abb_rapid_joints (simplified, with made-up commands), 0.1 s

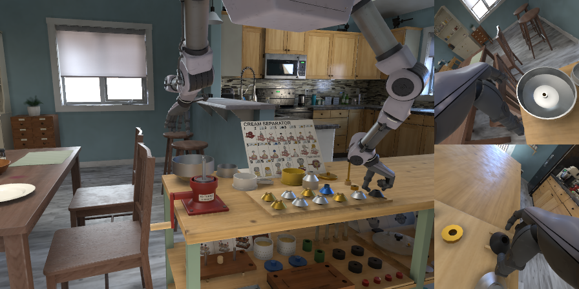R joints -33 27 69 -11 -54 135, 70 -595 839, 6 -2 -100, -43 -90 -1, 35, tips 15 12 113, 24 81 115, 5 44 74, -11 40 66, -27 38 59. L joints 34 -19 55 157 54 -167, 641 -27 1046, 0 0 -100, -100 0 0, 96, tips 15 12 123, 26 -105 124, 5 -106 125, -16 -106 122, -40 -102 103. Torso joints 712. Base. Camera -555 540 1241, 83 -52 -19, -53 -85 0
T_ROB_R: MoveAbsJ [-32.7,26.6,68.8,-10.6,-54.1,135.3], v10, fine, tool0;
T_ROB_R: g_MoveTo 35.2;
T_ROB_R: Set_thumb [15.4,11.9,113.0];
T_ROB_R: Set_index [23.8,80.6,114.8];
T_ROB_R: Set_middle [5.0,43.7,74.0];
T_ROB_R: Set_ring [-11.3,40.2,66.0];
T_ROB_R: Set_little [-27.0,37.6,59.5];
T_ROB_L: MoveAbsJ [33.7,-18.6,54.8,156.7,53.6,-166.8], v10, fine, tool0;
T_ROB_L: g_MoveTo 96.0;
T_ROB_L: Set_thumb [15.0,12.0,123.1];
T_ROB_L: Set_index [25.9,-105.4,124.4];
T_ROB_L: Set_middle [5.0,-106.2,125.3];
T_ROB_L: Set_ring [-16.1,-106.3,121.7];
T_ROB_L: Set_little [-39.7,-102.0,103.2];
Set_torso [711.8];
Set_base [0.0,0.0,0.0];

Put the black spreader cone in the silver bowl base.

T_ROB_R: MoveAbsJ [-29.7,25.2,63.1,-12.6,-51.0,135.5], v300, fine, tool0;
T_ROB_R: g_MoveTo 34.9;
T_ROB_R: Set_thumb [15.4,12.9,112.0];
T_ROB_R: Set_index [23.8,80.2,113.8];
T_ROB_R: Set_middle [5.0,43.2,74.1];
T_ROB_R: Set_ring [-11.3,39.7,66.0];
T_ROB_R: Set_little [-27.0,37.6,59.1];
Set_base [0.1,0.0,0.0];
